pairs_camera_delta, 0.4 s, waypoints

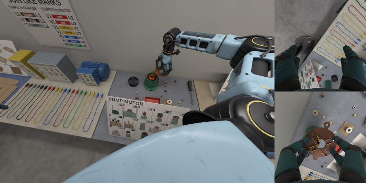R 175 -154 656, 1 53 85, 39 78 -49, 60, tips 19 -34 131, 19 42 133, -19 34 131, -19 -42 132. L -495 115 321, 0 54 84, -44 -76 49, 112, tips 19 66 131, 19 -66 131, -19 -66 131, -19 66 131. Base. Head -26 57. Camera 687, 0 -54 -84

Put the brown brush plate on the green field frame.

R: position x=-55 y=-15 z=+26 rotation rx=-0.2 ry=-0.9 rz=-1.3 grip=-15 thumb thumb_x=+0 thumb_y=-1 thumb_z=+1 index index_x=+0 index_y=-6 index_z=+0 middle middle_x=+0 middle_y=+0 middle_z=+0 ring ring_x=+0 ring_y=+6 ring_z=+0 | L: position x=+0 y=+0 z=+0 rotation rx=+0.3 ry=+0.2 rz=+0.2 | head pan=+0.1 tilt=+0.0
